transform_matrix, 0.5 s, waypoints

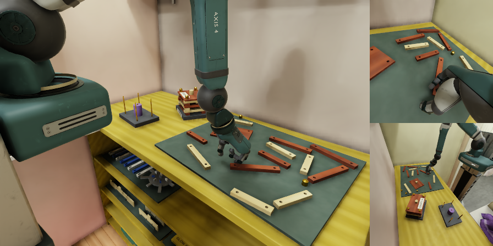R 439 -223 35, 23 39 -89, 24 -91 -34, 23, tips 15 20 124, 15 73 125, 7 43 74. Base. Camera -106 -461 424, 72 55 -42, 60 -80 -1
matrix: 0.942 0.243 0.232 0.439 0.138 -0.909 0.393 -0.223 0.307 -0.339 -0.890 0.035; gripper: 0.023; thumb: 0.015 0.020 0.124; index: 0.015 0.073 0.125; middle: 0.007 0.043 0.074
base: 0.000 0.000 0.000

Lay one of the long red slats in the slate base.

matrix: 0.951 0.070 0.301 0.380 -0.041 -0.937 0.347 -0.277 0.307 -0.342 -0.888 0.035; thumb: 0.015 0.021 0.124
